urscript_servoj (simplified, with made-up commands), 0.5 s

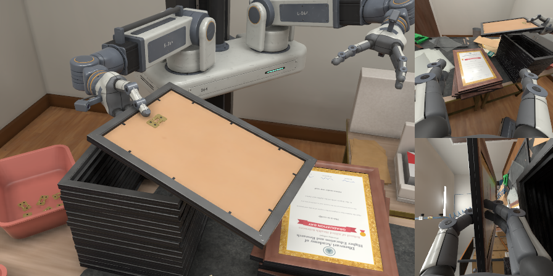R joints 57 94 35 88 -67 94, 537 -512 346, 99 17 -1, -1 0 -100, 0, tips 0 -9 144, 12 5 145, -12 7 146. L joints 8 103 52 67 -80 23, 599 19 339, 37 -87 -33, -90 -42 9, 126, tips 0 75 145, 12 -74 147, -12 -74 147. Torso joints 567. Camera 1159 -736 730, -72 42 -56, 50 86 -1
right: servoj([1.0008, 1.6401, 0.035, 1.5350, -1.1730, 1.6457])
right: rq_move(255)
right: set_thumb([0.000, -0.009, 0.144])
right: set_index([0.012, 0.005, 0.145])
right: set_middle([-0.012, 0.007, 0.146])
left: servoj([0.1337, 1.7927, 0.052, 1.1745, -1.3934, 0.3946])
left: rq_move(0)
left: set_thumb([0.000, 0.075, 0.145])
left: set_index([0.012, -0.074, 0.147])
left: set_middle([-0.012, -0.074, 0.147])
set_torso([0.567])

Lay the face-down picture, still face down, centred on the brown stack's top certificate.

right: servoj([0.6404, 1.6202, 0.014, 1.4938, -0.5787, 1.6656])
right: set_thumb([0.000, 0.020, 0.125])
right: set_index([0.012, -0.019, 0.132])
right: set_middle([-0.012, -0.019, 0.131])
left: servoj([0.1338, 1.7917, 0.052, 1.1755, -1.3936, 0.3935])
